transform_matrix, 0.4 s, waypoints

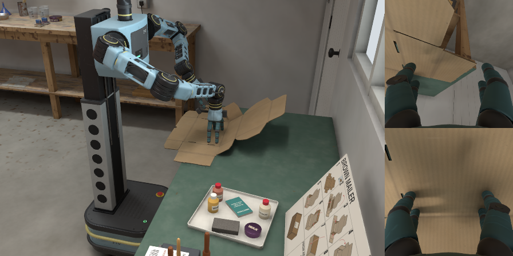R 481 -24 775, 5 0 -100, 0 100 0, 112, tips 18 -67 131, 19 67 131, -19 66 131, -19 -66 131. L 363 258 813, 53 12 -84, -36 93 -9, 112, tips 19 66 132, 19 -66 131, -19 -66 131, -19 66 131. Base. Camera 768 -1582 1619, -22 86 -46, 97 25 1
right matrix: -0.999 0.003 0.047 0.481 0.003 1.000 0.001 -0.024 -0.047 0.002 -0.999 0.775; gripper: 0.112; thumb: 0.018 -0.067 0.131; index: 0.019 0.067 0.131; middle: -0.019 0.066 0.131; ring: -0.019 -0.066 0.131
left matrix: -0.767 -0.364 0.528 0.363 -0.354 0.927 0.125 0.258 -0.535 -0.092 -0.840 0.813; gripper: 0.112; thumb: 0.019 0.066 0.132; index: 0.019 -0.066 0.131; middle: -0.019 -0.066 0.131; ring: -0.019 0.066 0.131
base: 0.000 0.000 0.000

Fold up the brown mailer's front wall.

right matrix: -0.999 0.003 0.055 0.481 0.003 1.000 -0.001 -0.024 -0.055 -0.001 -0.999 0.766; gripper: 0.102; thumb: 0.018 -0.059 0.134; index: 0.019 0.061 0.133; middle: -0.019 0.065 0.131; ring: -0.019 -0.065 0.132
left matrix: -0.451 -0.029 0.892 0.262 -0.030 0.999 0.017 0.228 -0.892 -0.019 -0.451 0.794; thumb: 0.019 0.065 0.131
